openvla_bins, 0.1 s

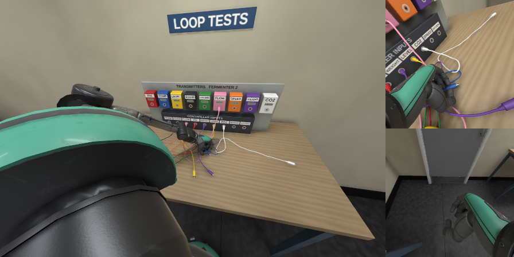R 585 377 89, 18 40 90, 81 46 -37, 10, tips 18 29 106, 18 65 108, 7 43 74, -10 40 66, -22 39 59. L 80 134 709, 22 85 48, -76 46 -47, 2, tips 18 -34 107, 19 -58 108, 6 -44 74, -10 -40 66, -21 -39 60. Base. Head 51 37. Camera 559, -6 -77 -64

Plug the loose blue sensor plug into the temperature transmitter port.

128 128 128 128 128 128 26 128 128 128 128 128 128 128 128 128 128 128 128 128 128 128 128 128 128 128 128 128 1 128 129 126 129 131 127 128 128 128 128 128 128 128 128 127 128 128 128 128 128
